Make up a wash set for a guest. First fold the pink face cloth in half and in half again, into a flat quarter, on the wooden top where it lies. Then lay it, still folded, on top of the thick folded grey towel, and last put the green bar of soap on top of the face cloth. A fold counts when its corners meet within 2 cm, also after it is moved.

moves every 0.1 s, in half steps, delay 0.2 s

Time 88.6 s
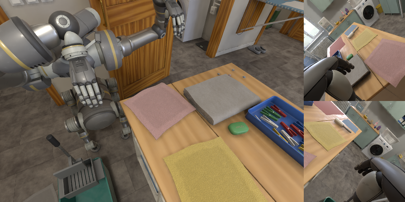C548 R455586330500600500544500410081t513490603i518589604m503590605r489590602l476588586e379561308 L522574421500600500455500590081t513510603i518411604m503411605r489410602l476412586e510599479

hold
R517514501500498500500t500503501i500497501m500496500r500496500l500497501 L500520484500498500500t500497501i500503501m500504500r500504500l500503501
R544536502500494500500t500507501i500493501m500493500r500493500l500495503 L501550460500494500500t500493501i500507501m500507500r500507500l500505503
R563552501500490500500t500510501i500490501m500490500r500490500l500493504 L502570446500490500500t500490501i500510501m500510500r500510500l500507504
R566554503500488500500t500511500i500490500m500489500r500490500l500494503 L500574442500490500500t500489500i500510500m500511500r500510500l500506503
R557552515500490500500t500504500i500499500m500499500r500494500l501495502 L499572443500490500500t500496500i500501500m500501500r500506500l500505502
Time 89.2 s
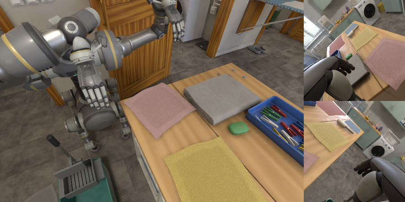C548 R463593330500600500548500412073t513497605i518581606m503583605r490583602l476583588e385564308 L522583414500600500452500588073t513503605i518419606m503417605r490417602l476417588e507601482

R549552528500490500500t500511500i500495500m500497500r500495500l501495502 L500572444500490500500t500489500i500505500m500503500r500506500l500505502
R543554539500490500500t500502500i500499500r500499500 L499572443498490499500t500498500i500501500r500501500
R539556548500490497500t500502500i500497500m500495500r500497500l500497501 L499572443498492499500t500498500i500504500m500505500r500503500
R535556553500492497500t500505500i500498500m500498500r500498500 L499574443499490502500t500493500i500503500m500502500e504488495
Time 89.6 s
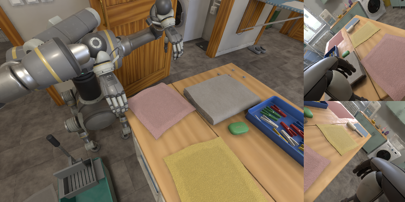C548 R474605336499600500555501416057t513506605i518575606m503577605r490575602l477577591e396570310 L522599401500600500445500584057t513494605i518425606m503423605r490425602l477423591e506602484

R534556554500492500500t501518499i500492500m500496500e545512520 L500574442499490502500t501481498i500508500m500504500l500501500
R532556553500490500500t500499500i500499500m500498500e542496528 L502572443500490500500t500501500i500501500m500502500
R533554552500490500500i500501500e542496531 L502572443498490499500m500501500
R525538540500492500500e534506522 L499552459498494499500t499511500
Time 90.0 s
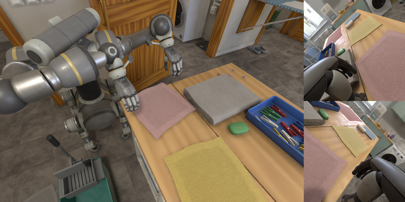C548 R481617347500600500561500420044t513515605i518571606m503573605r490574602l477575592e406572314 L522615389500600500439499579043t513483604i518430606m503427605r490427602l477425592e508600481

R511518519 L498524483
L498504496
hold
hold
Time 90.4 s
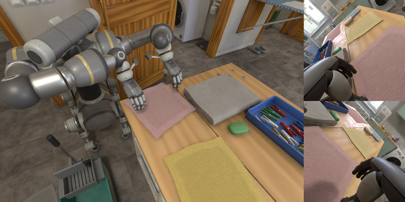C548 R485622353500600500563500423054t513506605i518573606m503573605r490574602l477575592e410573317 L522622383500600500437500578055t512494604i518427606m503427605r490427602l477425591e511599478

hold
R512526484 L512524484
R523548470 L524548473500498500500
R525556469e509550489 L524556473
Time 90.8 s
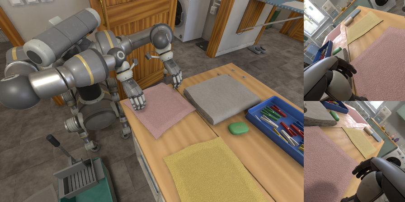C548 R485624352500600500563500423055t513506605i518573606m503573605r490574602l477575592e411574317 L523624382500600499437501578055t512494604i518427606m503427605r490427602l477425591e511599478

R516550480e509558489 L518550481
R507544491500502500500e508546493 L507542491
R504538495 L502538497e501508496
R501524498 L501524498e501512496
